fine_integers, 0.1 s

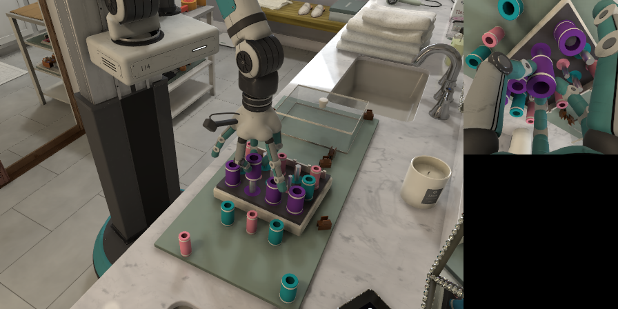R 542 -25 141, 0 0 -100, -14 99 0, 28, tips 0 -22 145, 89 -29 145, 14 18 146, -13 18 146, -95 -31 143. Base. Camera 970 -501 672, -57 54 -62, 69 73 0
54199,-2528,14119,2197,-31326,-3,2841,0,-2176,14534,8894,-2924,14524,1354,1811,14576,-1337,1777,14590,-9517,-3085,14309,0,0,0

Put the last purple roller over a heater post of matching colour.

54161,-2597,13035,2182,-31335,-3,1385,0,-826,13779,8870,-2924,14533,508,802,13972,-513,683,13989,-9954,-3216,13993,6,-2,0
